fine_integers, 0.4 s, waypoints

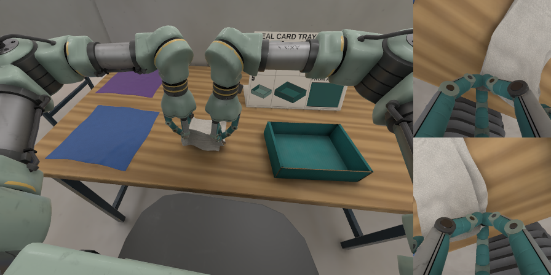R 446 20 904, 0 0 -100, -80 -59 0, 0, tips 0 -6 146, 3 3 147, -10 7 146. L 442 140 903, 0 0 -100, 89 -46 0, 1, tips 0 6 147, 4 -2 146, -11 -7 146. Base. Head 9 49. Camera 103 13 1280, 65 10 -75, 15 -99 0
44586,1962,90367,28043,-14144,14,0,0,-629,14568,344,313,14661,-963,668,14563,44203,13979,90276,-26829,-16304,5,53,0,644,14656,449,-217,14630,-1134,-709,14608,0,0,0,1493,8492

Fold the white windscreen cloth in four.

44657,2072,90979,27956,-14247,57,1685,0,1146,13505,-2101,-1194,12684,1204,-649,13014,44203,13979,90876,-26814,-16311,15,1776,0,-1348,13423,-1949,1165,12659,1167,704,13002,-2,25,5,1522,8499
